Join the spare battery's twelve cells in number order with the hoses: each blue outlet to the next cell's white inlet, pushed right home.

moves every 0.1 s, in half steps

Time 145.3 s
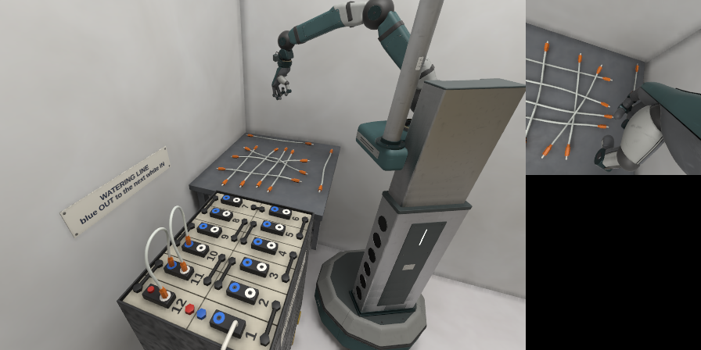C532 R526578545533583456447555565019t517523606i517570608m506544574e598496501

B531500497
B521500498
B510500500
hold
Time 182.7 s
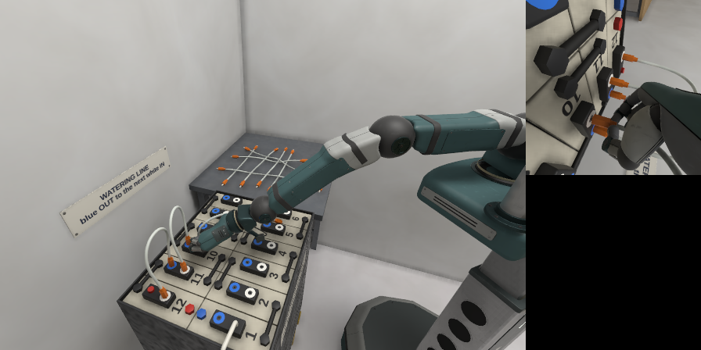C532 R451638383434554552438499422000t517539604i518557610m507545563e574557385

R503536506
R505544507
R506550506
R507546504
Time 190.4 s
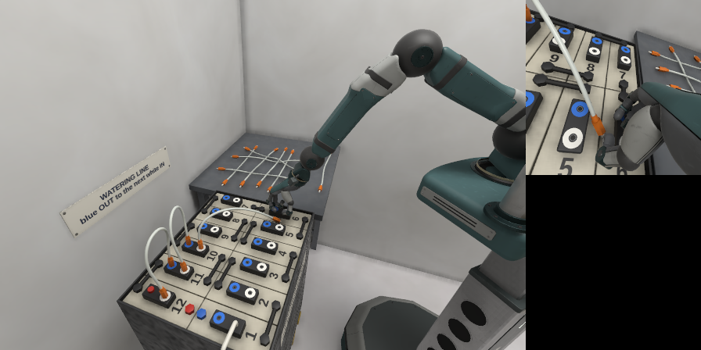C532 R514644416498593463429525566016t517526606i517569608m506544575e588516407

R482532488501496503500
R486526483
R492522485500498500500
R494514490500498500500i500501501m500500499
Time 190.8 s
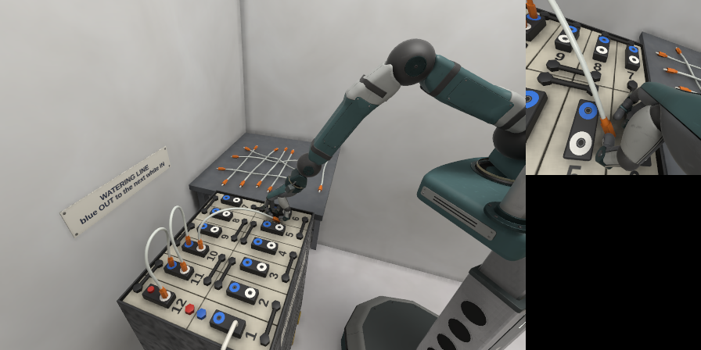C532 R512648414497593463428523565015t517526606i517568607m506543574e585520406

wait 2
R499512488m500501501
R499512488m500501502
R500512487
R501518482m500501503
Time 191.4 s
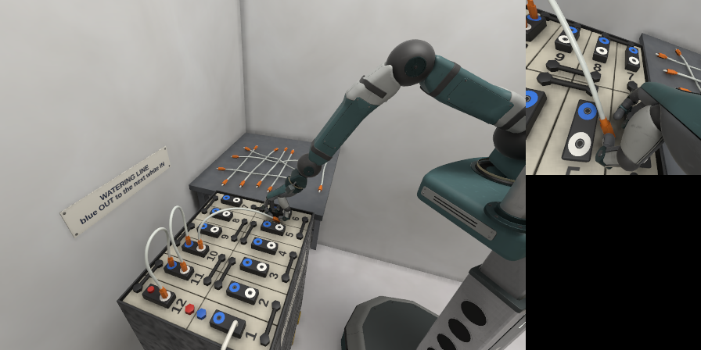C532 R511648414497593464427522565015t517526606i517569608m506543573e585521406

R502522476497498496500m500502503
R503522474
R502522476
hold
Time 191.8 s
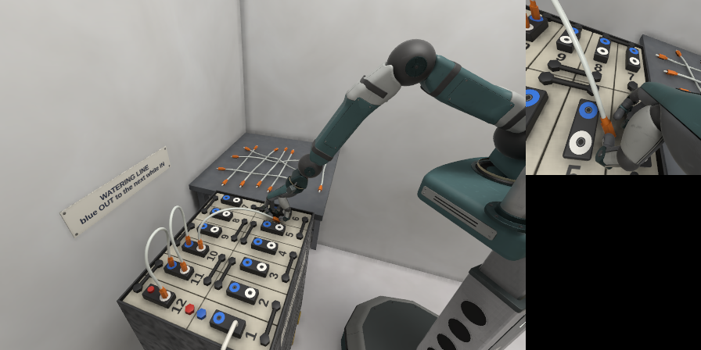C532 R512648414496593464426522564015t517526606i517569608m506543574e585521406

hold
Rt501505500i501495500m500501501
Rm500501500
Ri500495500
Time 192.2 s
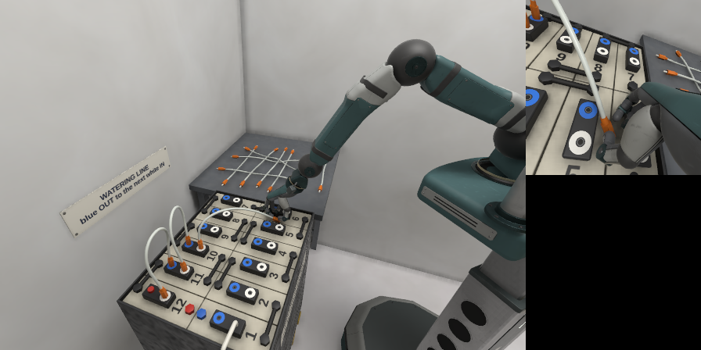C532 R511648414496593465426521564010t518530606i518565608m506543574e585521406

Rt500502500i500495500
Ri500495500
Rt500497500i501495500
Rt500496500i501494500
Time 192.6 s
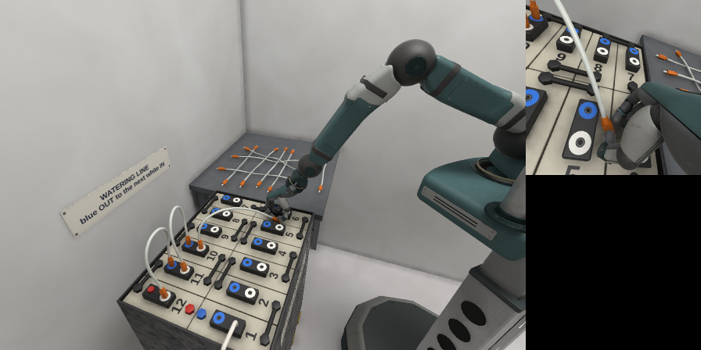C532 R511648414496593465426521564007t518530606i518559608m506543573e585521406

Ri501495500
Ri500494500
Ri500495499
Rt500507497i501494496m500501500
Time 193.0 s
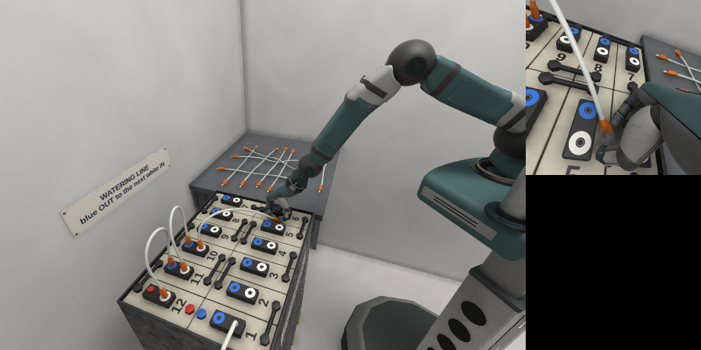C532 R511648414496593465426521564006t518527606i519553608m506543573e585521406

Rt501518493i503487490m500500498
Rt503526487i505480484m500500497
Rt503523487m500500497
R503520477t503519490i504483489m500500497
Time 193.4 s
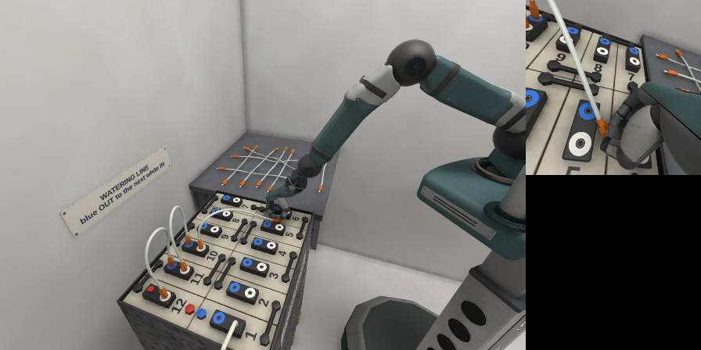C532 R511648414496593464427522564000t518538603i520548604m506543571e585521406

R503514477t503519488i504482487m500500497
R503510477t503520488m500500497
R501510478t503521486i504481485m500500497
R499510481t503522486i504480485m500500497
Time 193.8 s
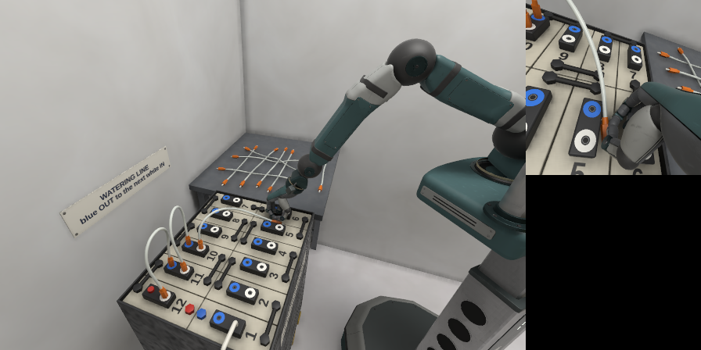C532 R511648412498593463427524564000t518539605i520549606m507543567e585520405

Rt504523484i505480483m500500497
Rt504524483m500500497
R502500501500500500500i505480482m500501498 B500500500
Rt504523483i505481483m500501498
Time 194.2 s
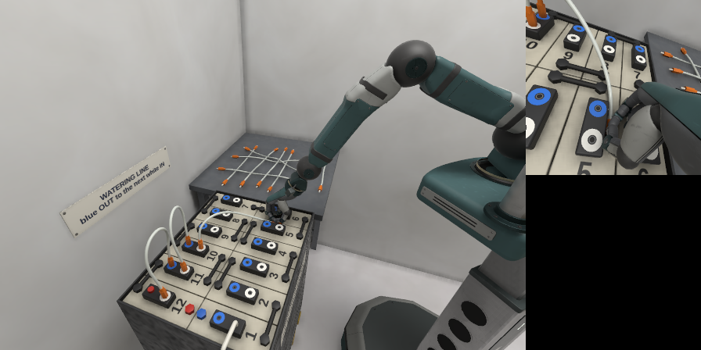C532 R511648410498593463427524564000t518539605i520549606m507544564e584521405

Rt503521485i504482485m500501499
hold
hold
Rt503520485i504483485
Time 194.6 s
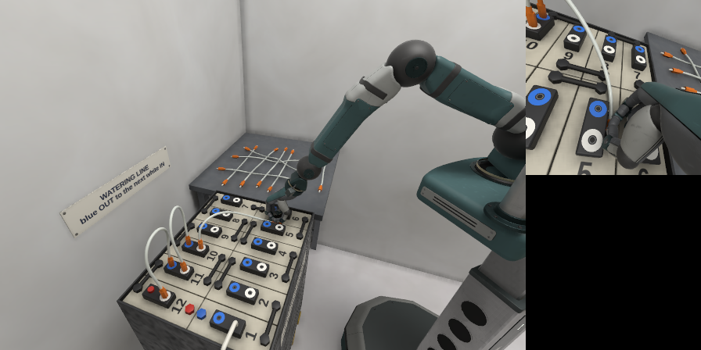C532 R511648410498593463427524564000t518540605i520549607m507545563e584521405

Rt502515490i503488489m500500501
Rt500501498i500506498m500501504
Rt498482502i497525501m500499510
Rt497477501i496530502
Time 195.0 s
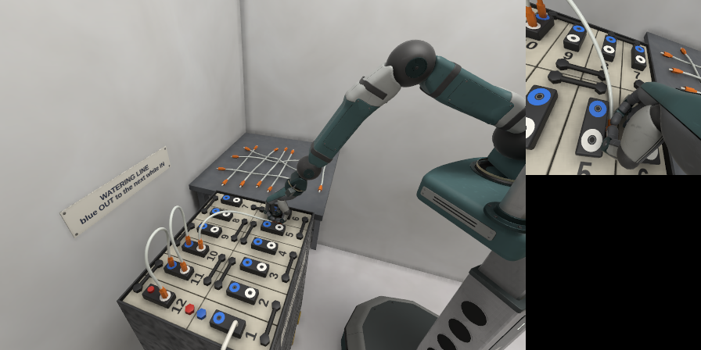C532 R511648411498593463427524564006t517533606i519562606m507544570e584521405

Rt498477502i496525503m500499507
Rt500487500i498515500
Rt500496500i499505500
Rt500499500i500499500
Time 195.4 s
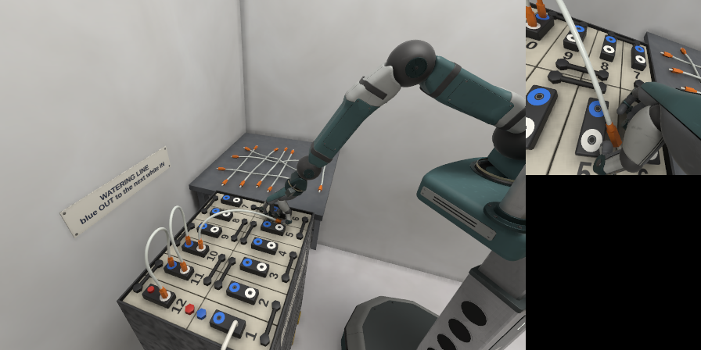C532 R511648411498593463427524564032t516516607i516582608m507544574e584521405

R503492506500502500500t501500499i501496500
R509482516500504500500t501501500
R515472526500504500500i500498500
R520464531500506500500t500501500i500498500
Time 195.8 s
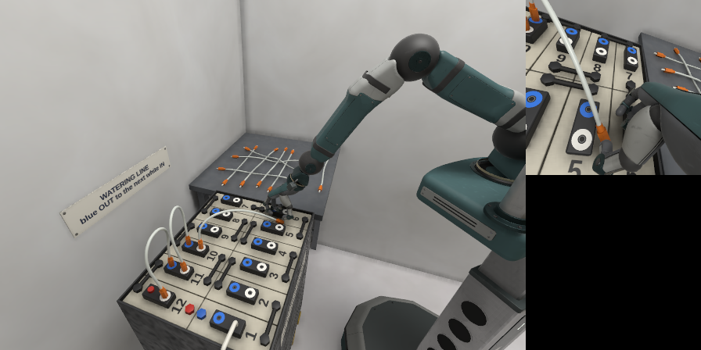C532 R513644414498593463428524566029t516517607i516578608m507544574e586518406

R518468530500506500500
R513474523500504500500
R508486514
hold
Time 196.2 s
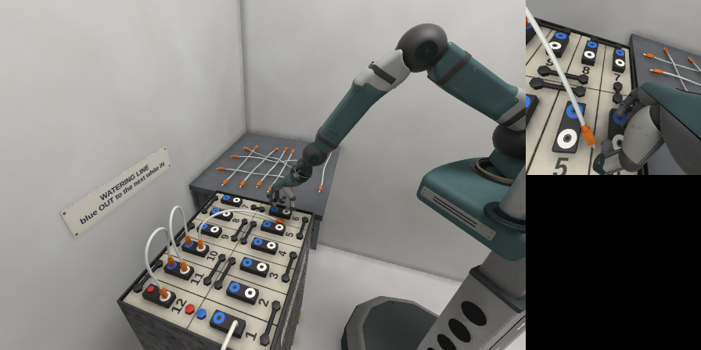C532 R516640418496593463430524567028t516517607i516576608m507544574e590513408

hold
hold
R512502495t501505500i501495500
R522504489
R516510484500498500500i500495500
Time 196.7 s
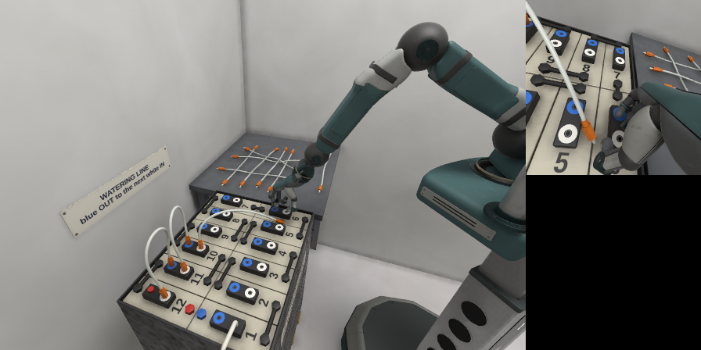C532 R518640417497593463430524567023t517521607i517573608m507544574e590512407

R502512483t500502500i500496500
R497512489500498500500i500497500
Rt500501500
Rt500500499i501497499
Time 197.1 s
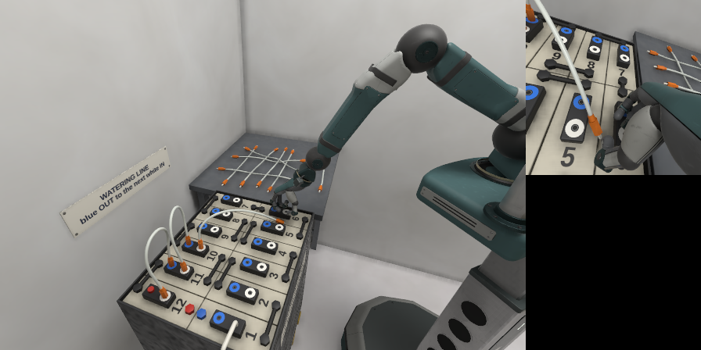C532 R518642415497593463429524566019t517523607i517569608m507544574e589513407

Rt500507497i501491496m500500498
R498502499t500502499i500498499m499500500
R492514493502496501500t501508498i501494498m500500498
R486526488502492501500t500499501i499505502m500500501
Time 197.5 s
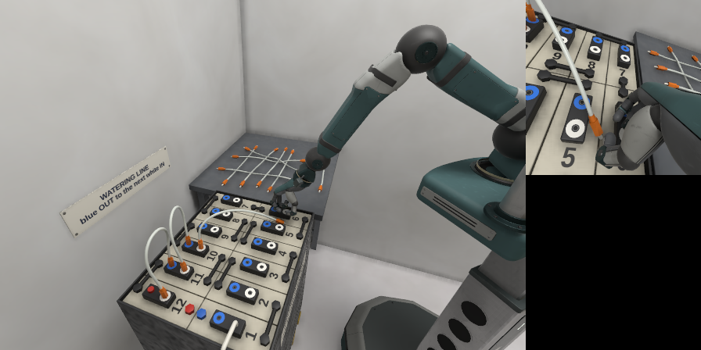C532 R518643415497593464429524566012t517527605i518564606m506544573e589514406

R484530482502492501500
R487526482502494501500
R492518486502496501500t500498501
R497514489
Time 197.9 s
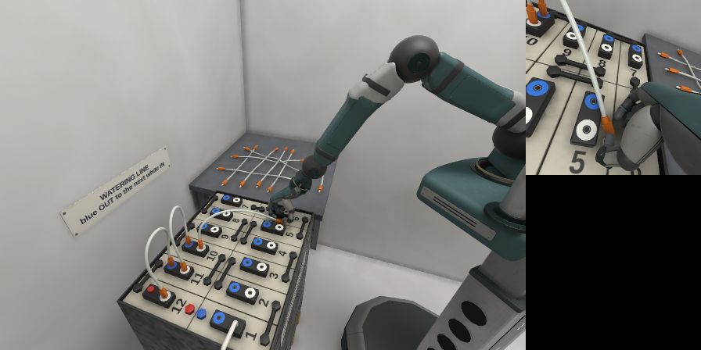C532 R515648412498594465425522563015t517526606i517568607m506543574e586519405

hold
R499512493499500497500
Rm500501502
hold
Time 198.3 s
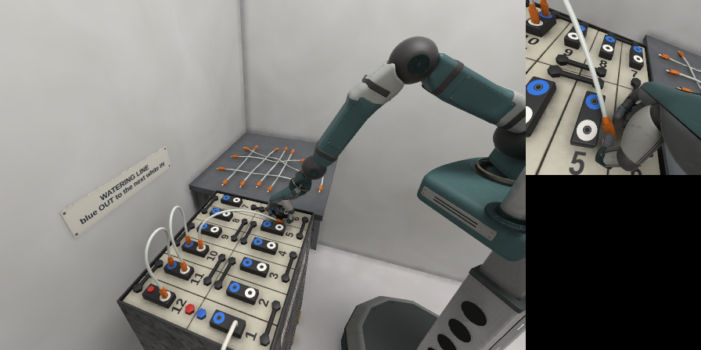C532 R514648412498594466424521562015t517526606i517568607m506542573e585519405

hold
R500516487
R501520482496500498500m500502502
Rm499503503
R502520483
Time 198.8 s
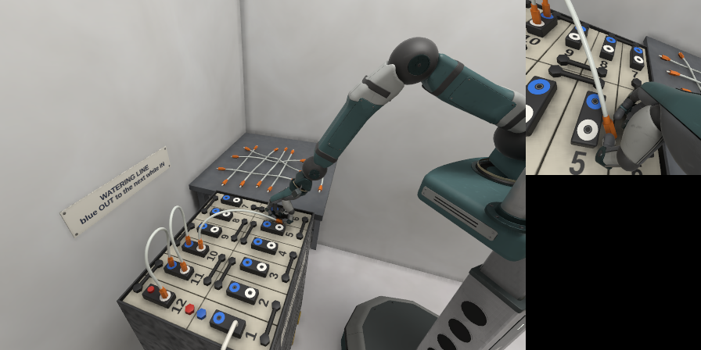C532 R514649411497594466424520562015t517526606i517568607m506542573e585520405

Rm500503503
Rm500503503
Rt501505500i501495500m501501501
Rm501500500
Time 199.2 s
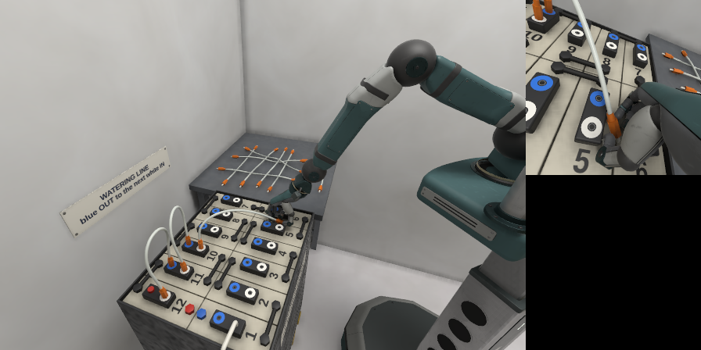C532 R515650410498594465424521561015t517526606i517568608m505544575e585521405

Rt501504500
R500500496i500495500
R502494496498502499500i500495500
R501488498t502501500
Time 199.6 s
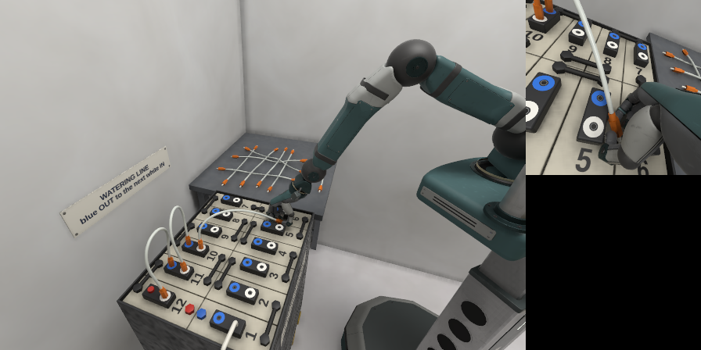C532 R515650410499594465424522561007t516531606i518562608m506544575e585520404

R500484500t502502500i501495500
R499488502t501503500i500495500
Rt501501501i500499500
Rt501509496i502492495m500500498
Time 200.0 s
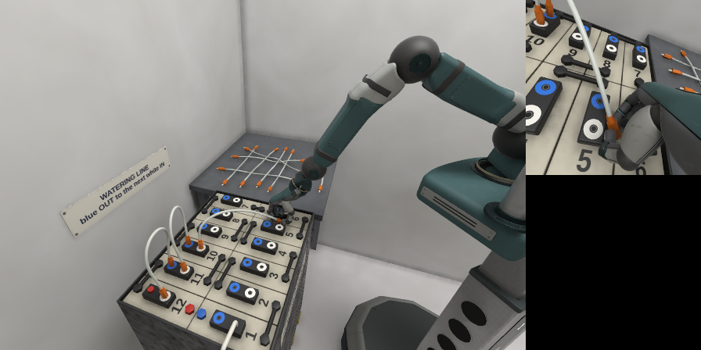C532 R514648409499594465425522562004t517532607i518558608m506544575e585519404

R502500501t503519489i504483488m500500497
Rt503525483i505478482m500500497
Rt503524484i504478483m500500497
R500492500499502502500t503525484i505477483m500500497
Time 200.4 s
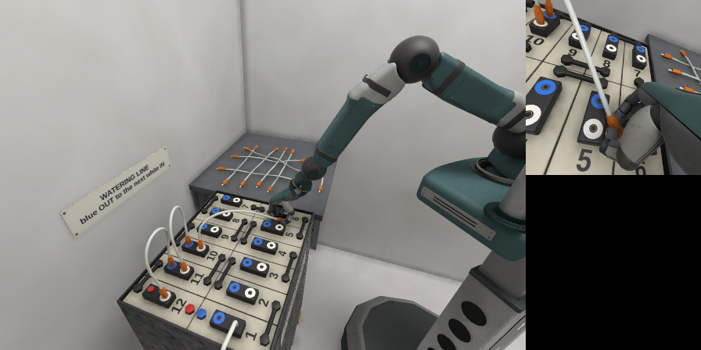C532 R515648410499594465425522562000t517536604i519557607m506544571e586519404

R496470500499506506500t504523486m500500497
R485448499497510514500m500500497
R461432497495514522500t504523485i505476483m500500497
R440430497493516526500
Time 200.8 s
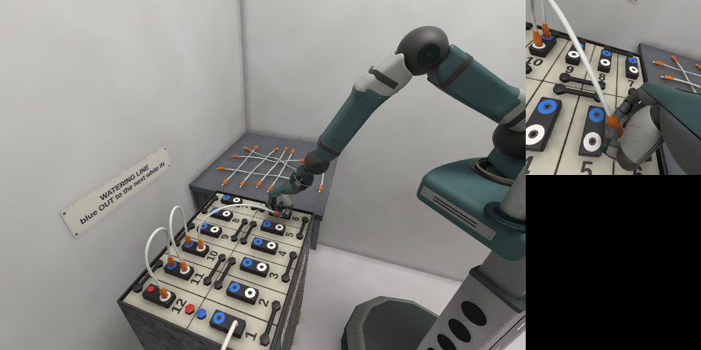C532 R511639409488592463427517566000t517536605i519557607m506544567e588513403

R420438497491516529500m500500497
R409452496488516530500
R403466495488516530500
R401476494486514529500m500501498
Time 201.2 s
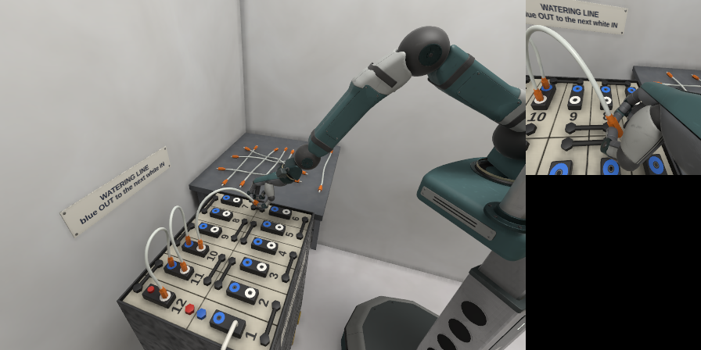C532 R492628408466584459432508573000t517536605i519557607m506544565e587515402

R398484495486514529500
R397492497486512531500
R395502496485512533500
R395512496483512532500
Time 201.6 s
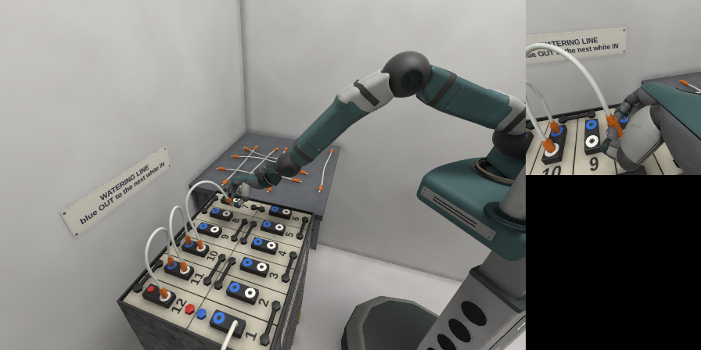C532 R470625407445571455438502578000t517536605i519557607m506545563e580528401

R397522497481510531500
R407532500482510529500
R427544501486508526500
R451546503489506521500
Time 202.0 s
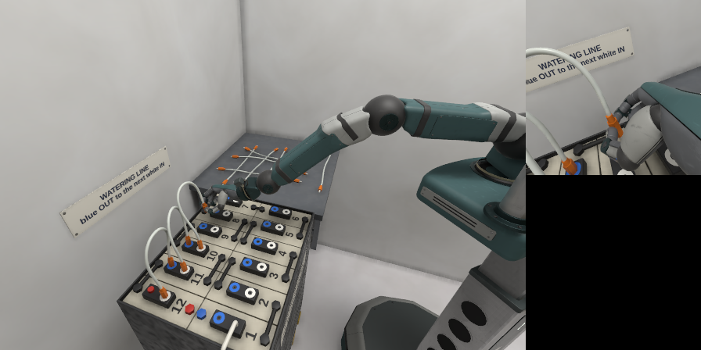C532 R450631406430553451443501582000t517536605i519557608m506545563e575553400

R476540503492504514500
R491528504495502509500
hold
R501504503
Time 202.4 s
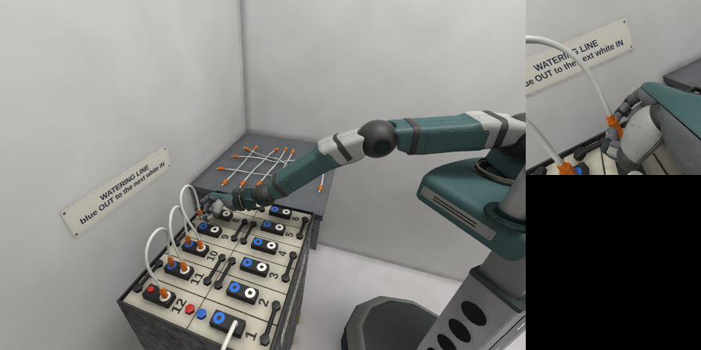C532 R446636406426546451445500583000t517536605i519557608m506545563e574565400

hold
hold
hold
R504508497501500507500
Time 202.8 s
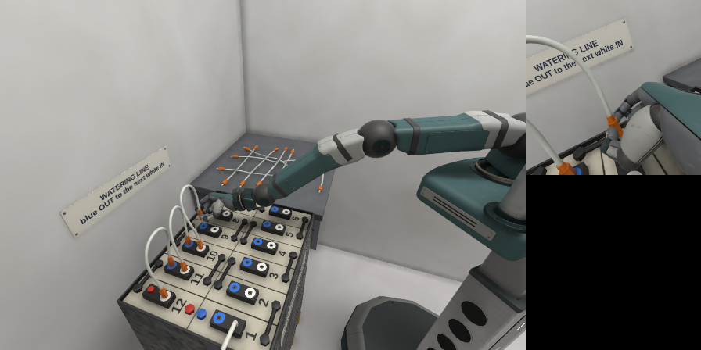C532 R446636406426546451445500583000t517536605i519557608m506545563e574565400

R507514492501500514500
R507516490502498517500
R505510491501500514500
R503510495501500507500
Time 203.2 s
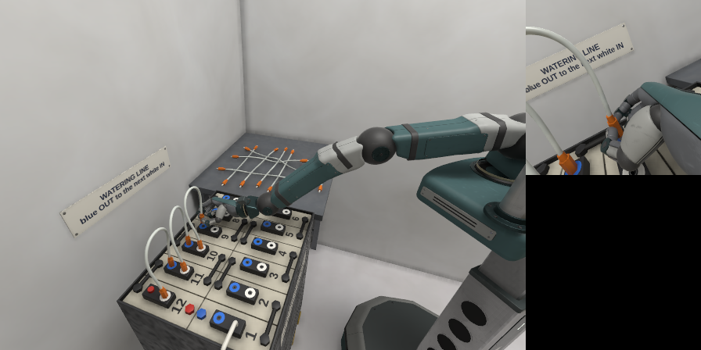C532 R447639404422538451444493583000t517536605i519557608m506545563e575570399

R501508498
R500508500
R500508500
R500508500
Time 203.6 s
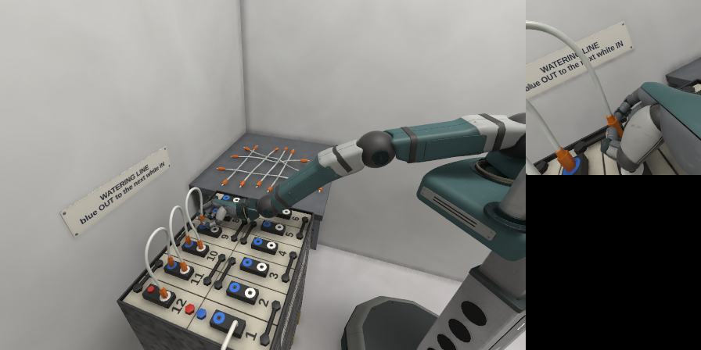C532 R447641404422538451444493583000t517536605i519557608m506545563e575572399

R500508500
hold
hold
hold
R502508501
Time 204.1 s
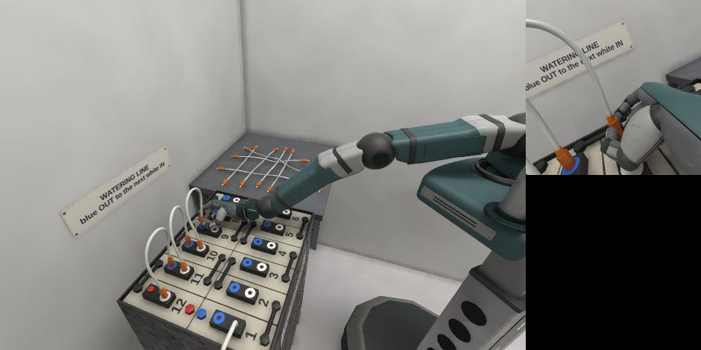C532 R447641404422538451444493583000t517536605i519557608m506545563e575573399

R502512501
R502516501
R503520499
R504522497
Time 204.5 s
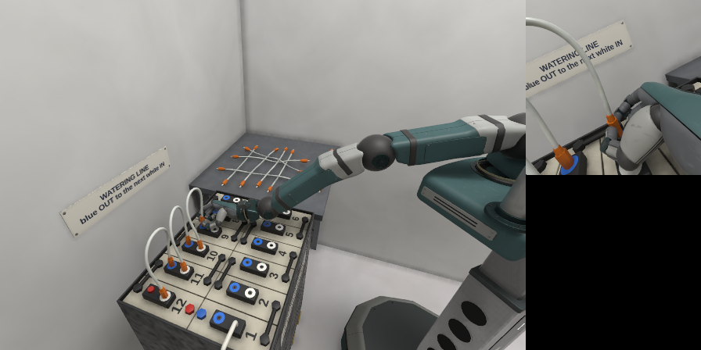C532 R447642404422538451444492583000t518536605i519557608m506545563e576575399

R504522497
R504526497
R504530497
R504532497499500497500
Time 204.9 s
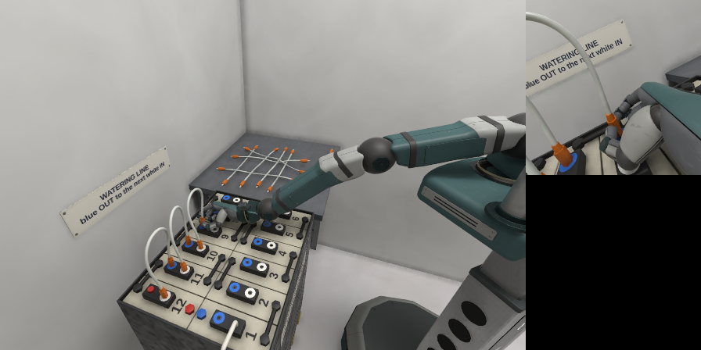C532 R447643404421537451444492583000t519537604i519558607m506545563e576577399

R504532497
hold
hold
hold
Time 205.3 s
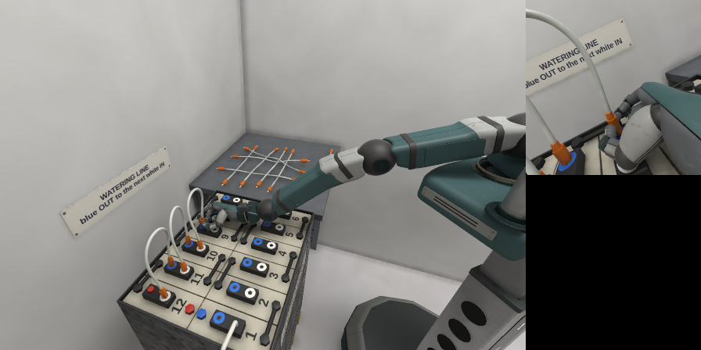C532 R447644404421537451444492583000t520537604i519558608m506545563e576578399

R503514499
R502502501
R499500502
R500500500
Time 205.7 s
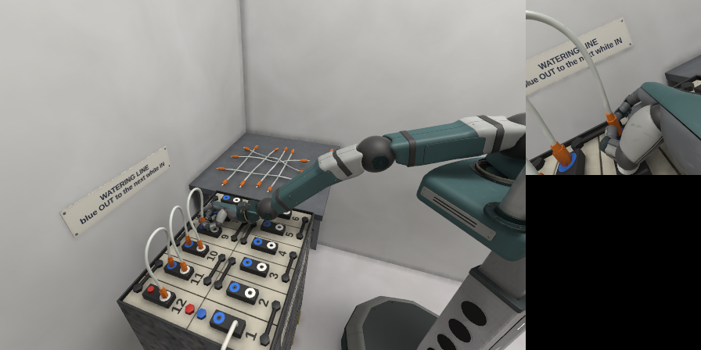C532 R447643404422538451444493583000t519537604i519558608m506545563e576576399

hold
R500502500
Rt502519489i505480486
Rt501508496i502491495
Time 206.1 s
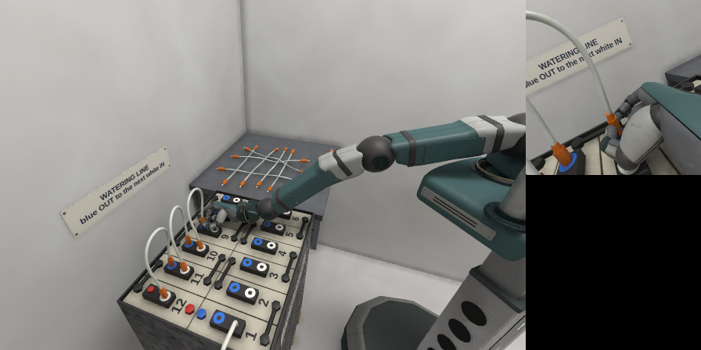C532 R447643404422538451444493583000t519537604i518558608m506545563e576576399

Rt500499500i500500501
Rt500497500i500502500
Rt499495500i499504499
Rt499489502i499510498m500499504
